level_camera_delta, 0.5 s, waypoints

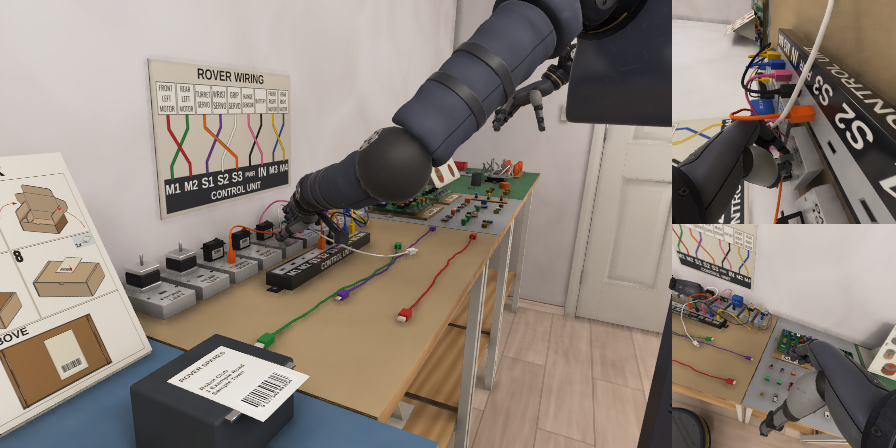R 495 45 1246, -19 94 -28, -84 -1 55, 96, tips 15 -12 123, 21 106 124, 4 106 125, -13 107 122, -28 104 102. L -116 294 999, -67 67 33, -40 5 -91, 0, tips 11 -38 123, 16 -58 126, 7 -45 63, -11 -43 56, -22 -42 51. Base. Camera 335, 0 25 97, 100 -2 0

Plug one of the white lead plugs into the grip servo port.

R497501501500500500500r500500500 L497513496500499498500t509468484i508537479m499500500r500500500l500500500 B500500500
